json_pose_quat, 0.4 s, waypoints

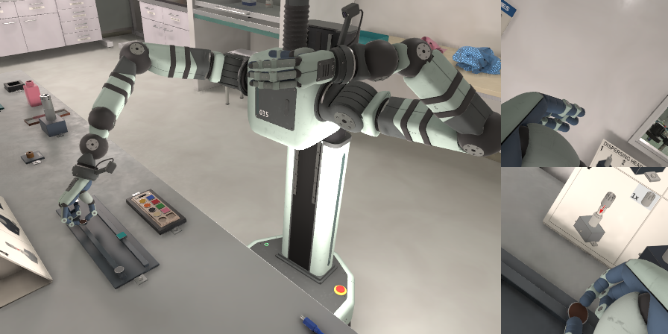R 641 -200 25, 2 36 -93, 100 -9 -1, 8, tips 15 24 91, 15 52 92, 6 36 56, -8 34 50. L 422 214 479, 37 -93 -4, -93 -37 -2, 81, tips 13 10 103, 18 -89 104, 3 -89 105, -11 -90 102. Base. Camera 926 651 670, -63 -58 -52, -68 73 0
{"right": {"position": [0.641, -0.200, 0.025], "rotation": [0.126, -0.725, -0.664, -0.132], "gripper": 0.008, "thumb": [0.015, 0.024, 0.091], "index": [0.015, 0.052, 0.092], "middle": [0.006, 0.036, 0.056], "ring": [-0.008, 0.034, 0.050]}, "left": {"position": [0.422, 0.214, 0.479], "rotation": [0.384, 0.593, -0.409, 0.577], "gripper": 0.081, "thumb": [0.013, 0.010, 0.103], "index": [0.018, -0.089, 0.104], "middle": [0.003, -0.089, 0.105], "ring": [-0.011, -0.090, 0.102]}, "base": [0.000, 0.000, 0.000]}

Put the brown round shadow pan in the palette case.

{"right": {"position": [0.583, -0.151, 0.037], "gripper": 0.000, "thumb": [0.015, 0.028, 0.089], "index": [0.016, 0.046, 0.089], "middle": [0.006, 0.037, 0.053], "ring": [-0.008, 0.035, 0.047]}, "left": {"position": [0.420, 0.214, 0.479], "rotation": [0.383, 0.593, -0.410, 0.578]}}
